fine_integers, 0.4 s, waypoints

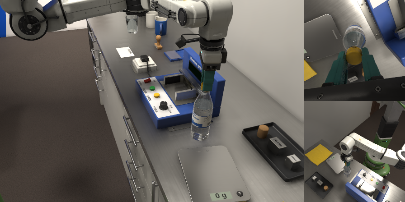R 440 -590 228, 0 -2 -100, 91 42 -1, 31. Camera -306 -769 684, 73 36 -57, 45 -89 1
44015,-59020,22779,16871,26371,-227,3056

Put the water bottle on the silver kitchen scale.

40388,-61241,25683,16866,26360,-237,1786
